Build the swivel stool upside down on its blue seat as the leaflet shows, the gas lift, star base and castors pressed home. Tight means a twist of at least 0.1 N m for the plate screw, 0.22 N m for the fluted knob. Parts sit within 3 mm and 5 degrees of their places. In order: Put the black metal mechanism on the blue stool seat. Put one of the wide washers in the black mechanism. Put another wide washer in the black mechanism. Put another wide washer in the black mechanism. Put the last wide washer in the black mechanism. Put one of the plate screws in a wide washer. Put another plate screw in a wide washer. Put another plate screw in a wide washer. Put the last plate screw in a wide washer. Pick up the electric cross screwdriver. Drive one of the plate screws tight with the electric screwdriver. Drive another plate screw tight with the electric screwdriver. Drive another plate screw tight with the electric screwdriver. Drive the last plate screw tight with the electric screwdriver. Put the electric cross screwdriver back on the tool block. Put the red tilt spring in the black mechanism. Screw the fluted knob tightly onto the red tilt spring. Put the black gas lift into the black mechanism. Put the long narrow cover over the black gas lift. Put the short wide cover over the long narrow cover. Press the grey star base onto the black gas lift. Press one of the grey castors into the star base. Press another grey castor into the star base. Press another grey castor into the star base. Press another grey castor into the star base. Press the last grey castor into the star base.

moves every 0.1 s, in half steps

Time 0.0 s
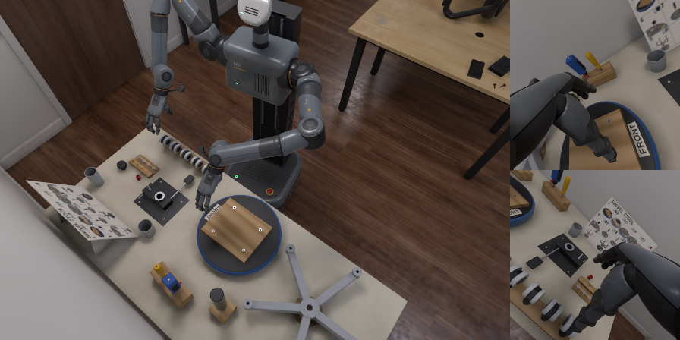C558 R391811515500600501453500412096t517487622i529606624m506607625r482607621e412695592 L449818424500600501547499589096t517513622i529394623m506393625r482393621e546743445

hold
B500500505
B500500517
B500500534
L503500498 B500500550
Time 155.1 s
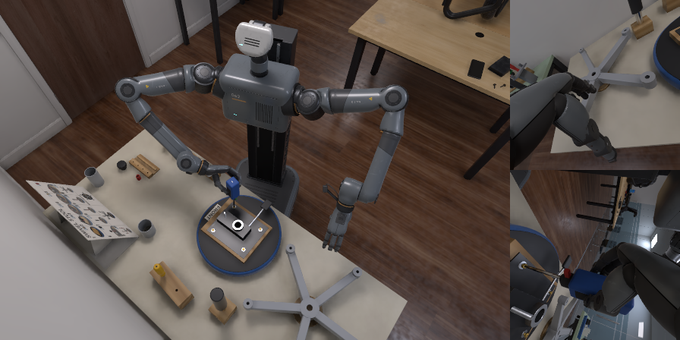C558 R472824435552553433578502562035t514520623i526571624m506572624r485572621e376745499 L571831388499600501532499595096t517513622i529394623m506393625r482393621e617726467

R495516496
hold
hold
hold
R497516495
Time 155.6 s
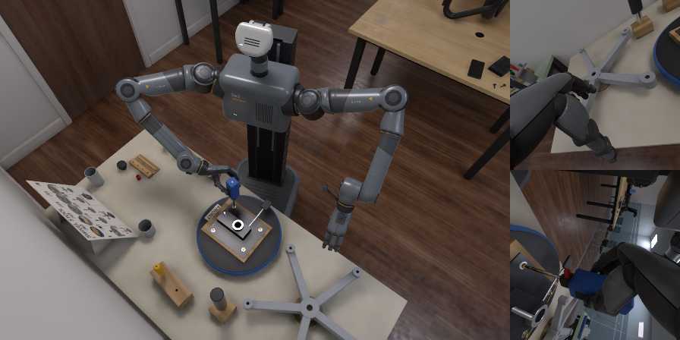C558 R472824435552553433578502562035t514520623i526571624m506572624r485572621e376745499 L571831388499600501532499595096t517513622i529394623m506393625r482393621e617726467

hold
hold
hold
hold
hold
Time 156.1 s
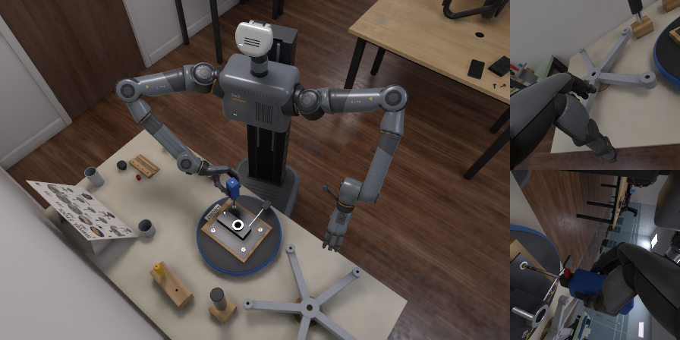C558 R472825435552554433578502562035t514520623i526571624m506572624r485572621e376745499 L571831388499600501532499595096t517513622i529394623m506393625r482393621e617726467

R496514498
hold
hold
Rt510552476i498473491r500493499
hold
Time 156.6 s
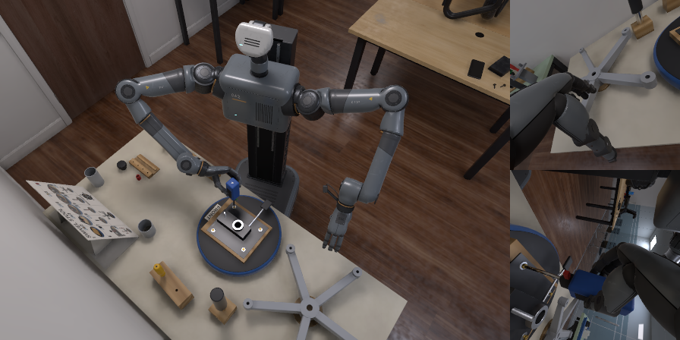C558 R472825435553554434577501564035t513518623i526569624m506571623r485572621e376745498 L571831388499600501532499595096t517513622i529394623m506393625r482393621e617726467

hold
R495512496
hold
hold
R493504497499504503500
R492498496499500503500e502484496
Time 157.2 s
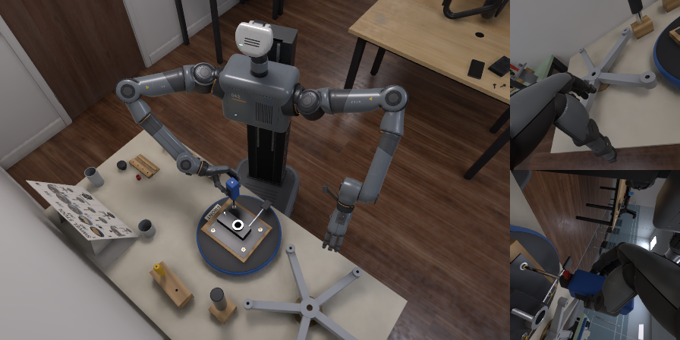C558 R471825435554554435577501564035t513519623i526570624m506571624r485572621e376745498 L571831388499600501532499595096t517513622i529394623m506393625r482393621e617726467

R492496496499490503500t511553475m500485496e508480483
R491496494499482503500e511478473
R492496496498482501500e511484476
R496494498498484501500t508551475i498470489e508490483
R499490498498490501500 L501500502
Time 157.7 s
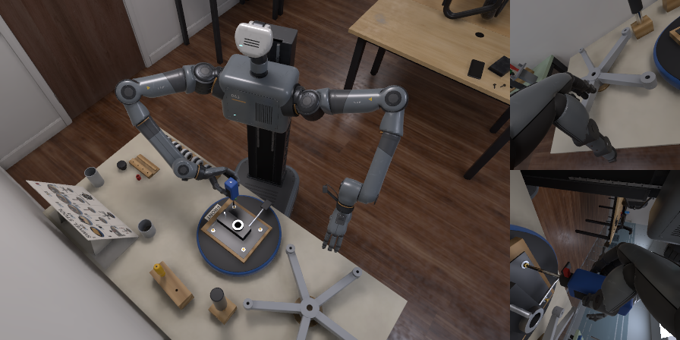C558 R470824434562554444566502575035t516520623i526571625m506572625r485572621e379741492 L571831388500600501532499595096t517513622i529394623m506393625r482393621e617726467

R502490499
R500494500500500500500
hold
hold
R501498502
R501496502
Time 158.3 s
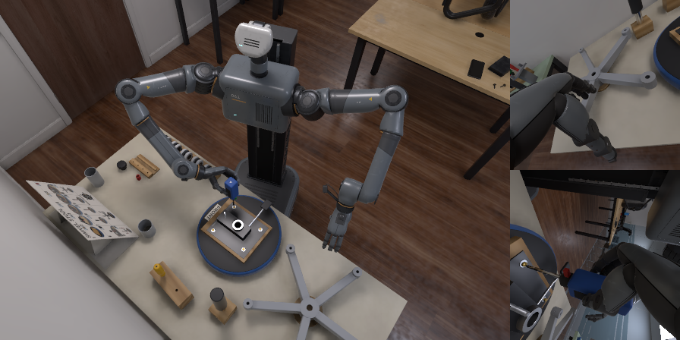C558 R470823434563554444565502576035t516520623i526571625m506572625r485572621e379740492 L571831388500600501532499595096t517513622i529394623m506393625r482393621e617726467

R500484500
R503470498
R523460480500498500500t506551475m500484494r501493498
R546458460
R567468441500498500500
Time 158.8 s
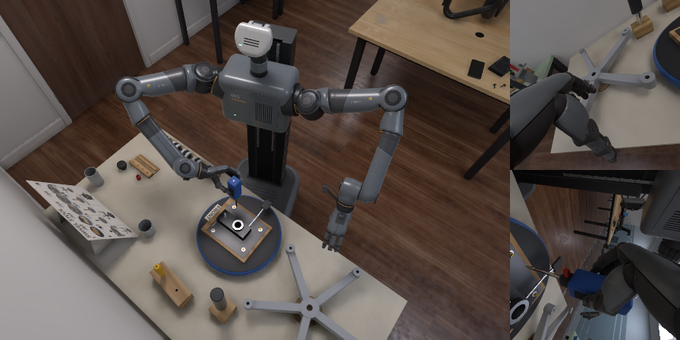C558 R475815430563554445565502576035t516520623i526571625m506572625r485572621e381737489 L571831388500600501532499595096t517513622i529394623m506393625r482393621e617726467

R576480430500498500500e545500420
R581484427
R578488429500498500500
R568500440497498499500
R553516453
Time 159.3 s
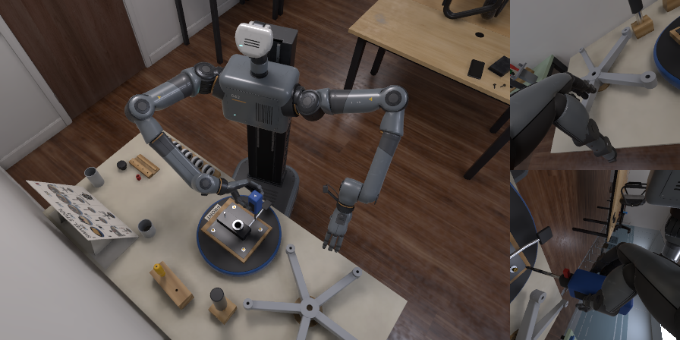C558 R496812410564554446563502578035t515520623i526571625m506572625r485572621e395739467 L571831388500600501532499595096t517513622i529394623m506393625r482393621e617726467

R527530472499500498500
R508530490
R497520499
L498498501
hold
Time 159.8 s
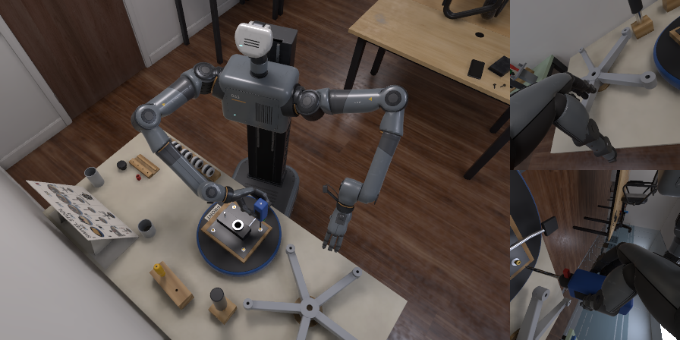C558 R500818407565554446563502578035t515520623i526571625m506572625r485572621e399745463 L571831388500600501532499595096t517513622i529394623m506393625r482393621e617726467

Rt506550476
hold
R498504501
R498510501502500499500
R498512501 L501500502
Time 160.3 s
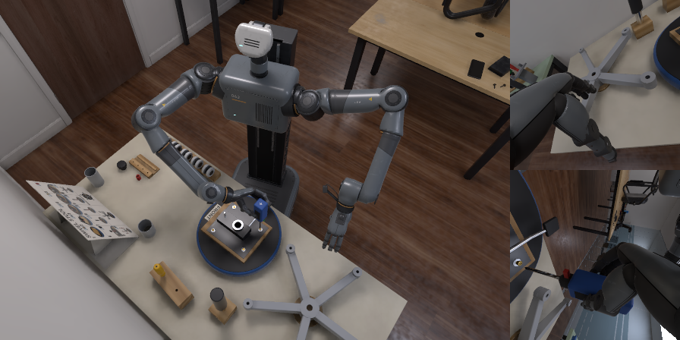C558 R500819407565554446563502578035t515520623i526571625m506572625r485572621e399746463 L571831388500600501532499595096t517513622i529394623m506393625r482393621e617726467

R498510501503500501500
R499506503
hold
hold
hold
R501502502
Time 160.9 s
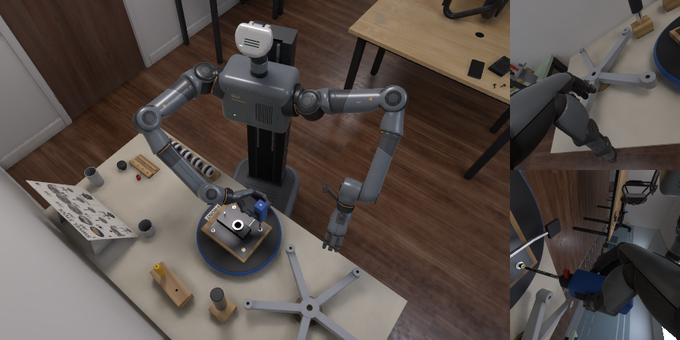C558 R500821407565555447563501578035t515520623i526571625m506572625r485572621e399746463 L571831388500600501532499595096t517513622i529394623m506393625r482393621e617726467

R504506502 L497500499
R504506502
R501506502 L500498500
R498504501
R500504500
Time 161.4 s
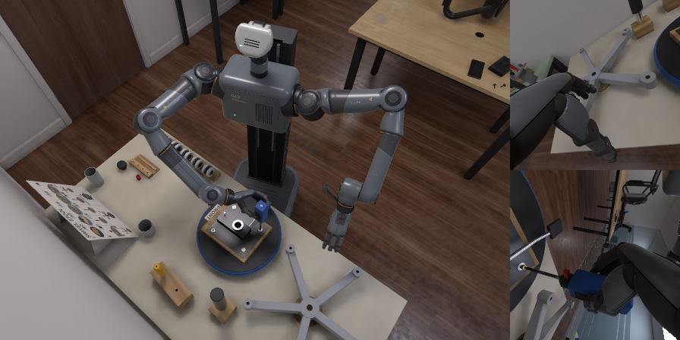C558 R500823407565555447563501578035t515520623i526571625m506572625r485572621e400748462 L571831388500600501532499595096t517513622i529394623m506393625r482393621e617726467

R500502500
R500502500
R498504501
R498508501
R500512500
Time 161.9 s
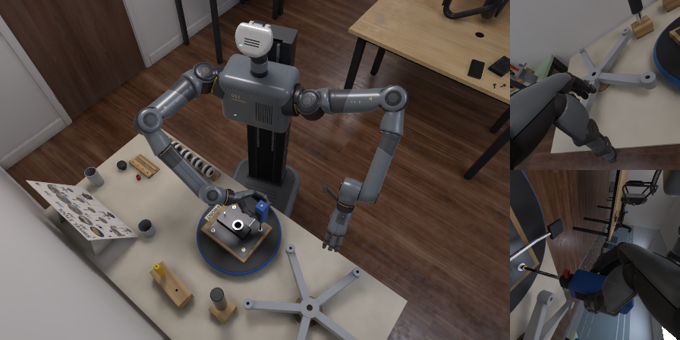C558 R500823408565554447563501578035t513520623i526571625m506572625r485573621e400748462 L571831388499600501532499595096t517513622i529394623m506393625r482393621e617726467

R499516498
hold
R496516498
hold
hold
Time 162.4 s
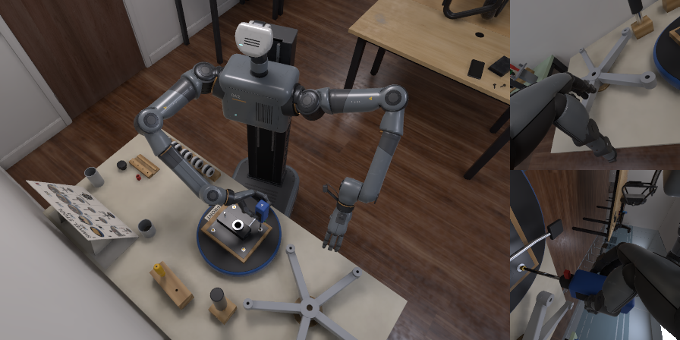C558 R501824408566554447562500578035t512520623i526571625m506572624r485573621e400749462 L571831388499600501532499595096t517513622i529394623m506393625r482393621e617726467

hold
hold
R498516497
hold
hold
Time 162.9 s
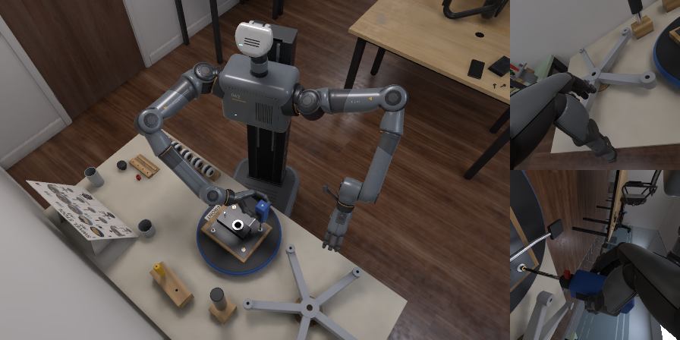C558 R501824408566554447562500578035t512520623i526571625m506572624r485574621e400749462 L571831388499600501532499595096t517513622i529394623m506393625r482393621e617727467

R495516496
Rt510550476r501492498
R496516498
hold
hold
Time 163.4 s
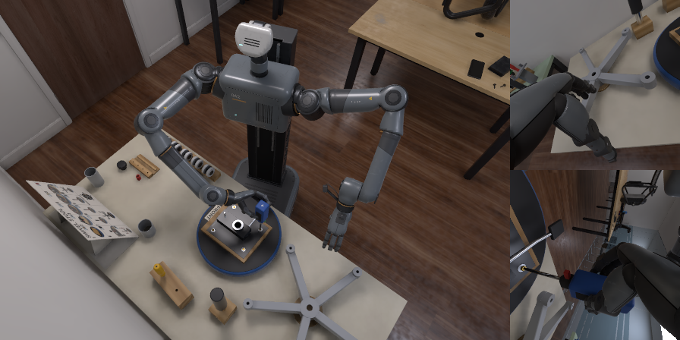C558 R501824408566554447562500578035t512520623i526571625m506572624r485574621e400750462 L571830388499600501532499595096t517513622i529394623m506393625r482393621e617726467

hold
R498516497
hold
hold
R495516496t511550476
